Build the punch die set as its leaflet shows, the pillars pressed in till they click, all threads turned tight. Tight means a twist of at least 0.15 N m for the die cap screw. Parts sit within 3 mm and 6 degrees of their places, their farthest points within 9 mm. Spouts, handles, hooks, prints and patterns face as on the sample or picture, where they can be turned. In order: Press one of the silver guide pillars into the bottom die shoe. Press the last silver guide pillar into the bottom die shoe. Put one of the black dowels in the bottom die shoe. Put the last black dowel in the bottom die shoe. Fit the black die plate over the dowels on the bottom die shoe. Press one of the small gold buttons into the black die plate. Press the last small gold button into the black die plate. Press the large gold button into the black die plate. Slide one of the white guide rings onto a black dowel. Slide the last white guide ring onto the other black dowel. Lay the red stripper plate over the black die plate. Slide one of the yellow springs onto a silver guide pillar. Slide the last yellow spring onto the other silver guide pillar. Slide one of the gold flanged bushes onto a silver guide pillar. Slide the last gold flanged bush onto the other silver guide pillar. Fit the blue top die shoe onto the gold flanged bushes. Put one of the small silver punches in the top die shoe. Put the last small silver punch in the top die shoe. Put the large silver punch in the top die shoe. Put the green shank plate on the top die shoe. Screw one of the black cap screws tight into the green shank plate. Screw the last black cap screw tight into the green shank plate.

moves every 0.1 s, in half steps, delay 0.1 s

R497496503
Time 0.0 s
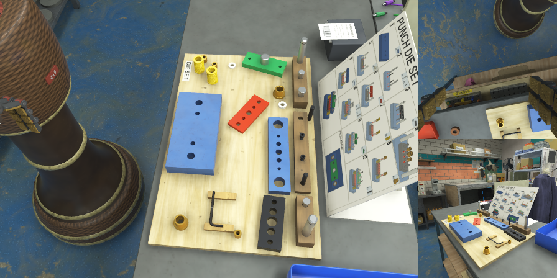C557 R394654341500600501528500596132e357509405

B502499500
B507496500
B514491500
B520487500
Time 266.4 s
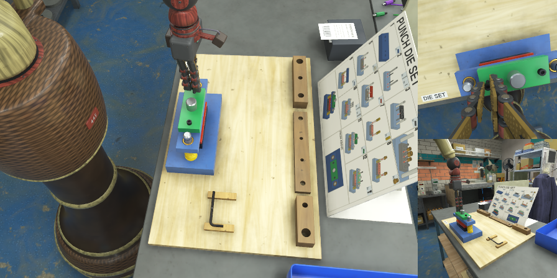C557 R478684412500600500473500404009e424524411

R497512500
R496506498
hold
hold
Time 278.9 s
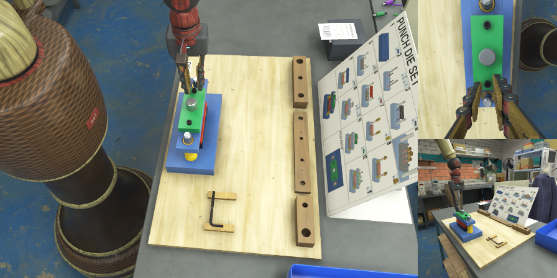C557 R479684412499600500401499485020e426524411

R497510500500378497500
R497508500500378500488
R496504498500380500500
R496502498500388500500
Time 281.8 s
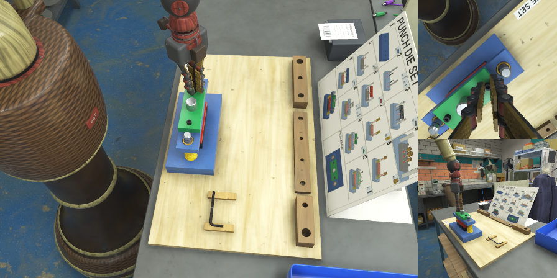C557 R478687412500600500584500554009e427525411

R497498500500620500500
R497498500500622500500
R497498500500622500500
R497498500501622499500
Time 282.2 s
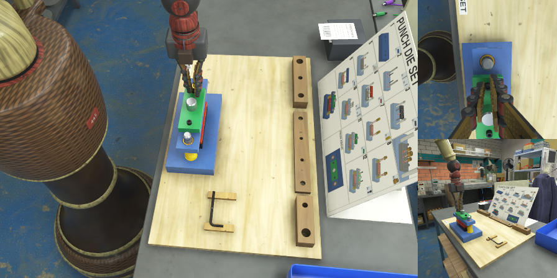C557 R478687412500600500595500469009e427525411

R497498500501622499500
R497498500501622499500
R497498500500614500511
R497498500500572500500
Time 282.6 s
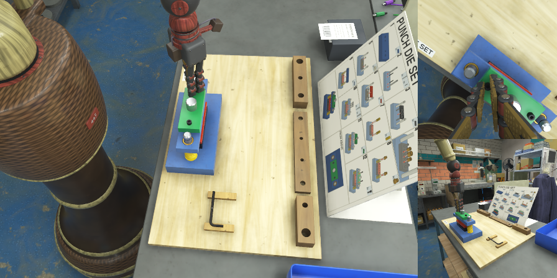C557 R478687412500600500537500407009e427525411

hold
hold
R497498497500500500500
hold
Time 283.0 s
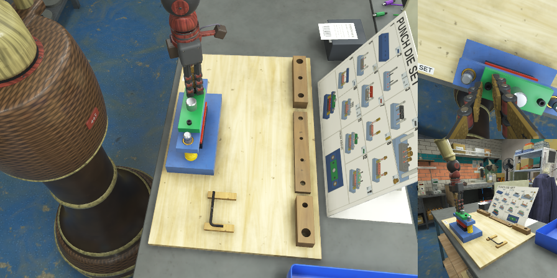C557 R478687412500600500526500403020e427525411

R499494499500492500500
R497488500500450500500
R496482498500406500500
R496482498500384500500
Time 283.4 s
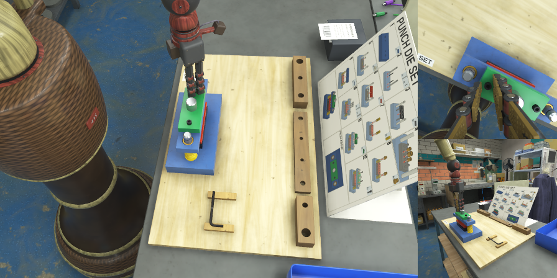C557 R478685412500600500557500418020e426524411

R497486497500380500500
R497492497500378500500
R497496497500378500500
R499496499500378500500
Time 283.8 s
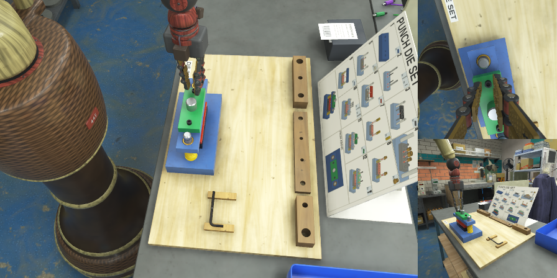C557 R478684412500600500600500493020e425523411

R499496499500378500500
R497496497500380500500
R497496497500380500500
R497496497499378499500
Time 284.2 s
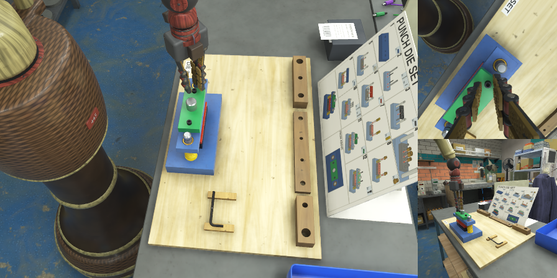C557 R478684412500600500568500573020e425523411

R500498497499378499500
R499498499499380501500
R499496499499380501500
R499496499500378500500
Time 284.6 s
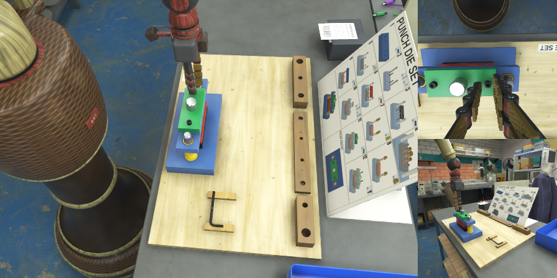C557 R478684412500600500486500599020e426523411

R499498499500378500500
R497498500499380499500
R497496500499380499500
R497496500500378500500
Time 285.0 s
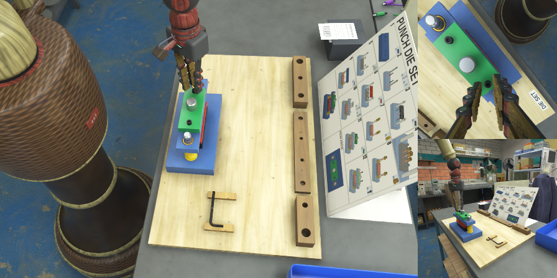C557 R479684412500600500414500551020e426523411

R499498499500378500500
R499504499500378500500
R497508500500380500500
R496510501500380500500
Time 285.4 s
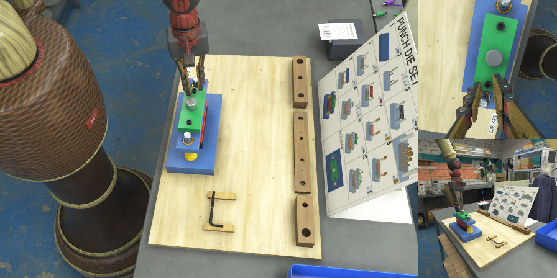C557 R479685412500600500406500465020e427524411

R496508501499378499488
R496504498499378499500
R496500498500388500500
R496498498500428500500
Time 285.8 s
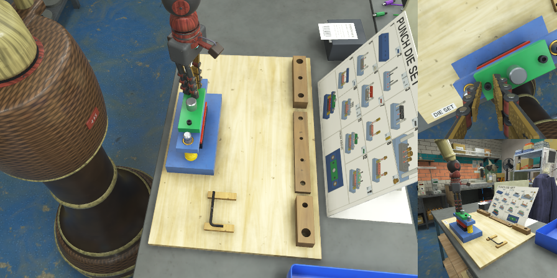C557 R478687412500600500466500406020e428525411

hold
R499496499
hold
hold
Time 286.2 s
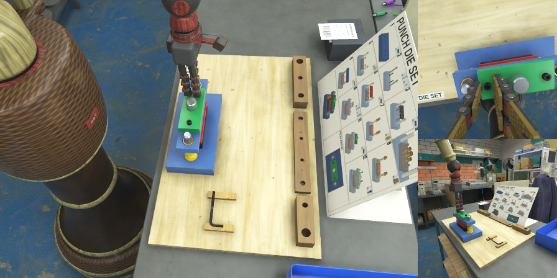C557 R479687412500600500477500403020e428525411

hold
hold
hold
R496498498500548500500
